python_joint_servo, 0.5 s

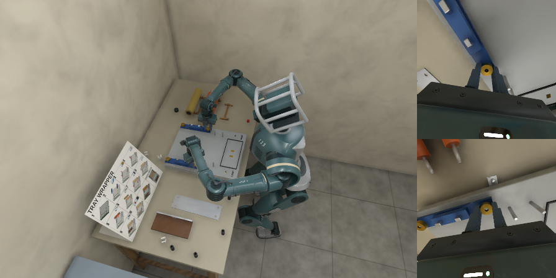R joints 96 61 -94 117 -87 90 165, 401 -250 67, 0 0 -100, -95 32 0, 24. L joints 94 16 -93 87 -86 89 -166, 472 21 66, 0 0 -100, -83 -56 0, 24. Torso joints 285. Base. Camera 333 847 1334, 4 -62 -78, -100 -1 -5
right.servo_j([1.676, 1.057, -1.646, 2.044, -1.514, 1.564, 2.882])
right.gripper.move(0.024)
left.servo_j([1.639, 0.284, -1.619, 1.515, -1.505, 1.546, -2.895])
left.gripper.move(0.024)
torso.move(0.285)
base.move(0.000, 0.000, 0.000)

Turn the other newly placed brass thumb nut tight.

right.servo_j([1.654, 1.060, -1.625, 2.052, -1.533, 1.567, 1.796])
right.gripper.move(0.039)
left.servo_j([1.645, 0.286, -1.633, 1.520, -1.496, 1.533, -1.791])
left.gripper.move(0.039)
